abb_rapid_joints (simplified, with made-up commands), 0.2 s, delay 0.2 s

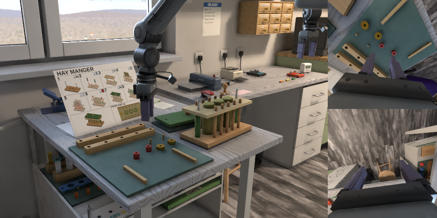R joints 63 73 -85 142 -83 -21 157, 254 -298 1042, 0 0 -100, 0 100 0, 94. L joints 69 86 -117 80 -42 6 128, 268 657 902, 0 0 -100, -66 75 0, 42. Torso joints 580. Base. Camera -606 1208 1253, 78 -55 -30, -58 -81 0
T_ROB_R: MoveAbsJ [63.4,73.3,-85.2,142.1,-83.0,-20.9,157.2], v10, fine, tool0;
T_ROB_R: g_MoveTo 94.0;
T_ROB_L: MoveAbsJ [69.1,86.5,-116.8,80.0,-42.5,5.9,128.0], v10, fine, tool0;
T_ROB_L: g_MoveTo 41.7;
Set_torso [579.6];
Set_base [0.0,0.0,0.0];

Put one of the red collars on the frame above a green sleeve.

T_ROB_L: MoveAbsJ [58.4,76.1,-119.3,69.3,-29.9,10.4,133.1], v300, fine, tool0;
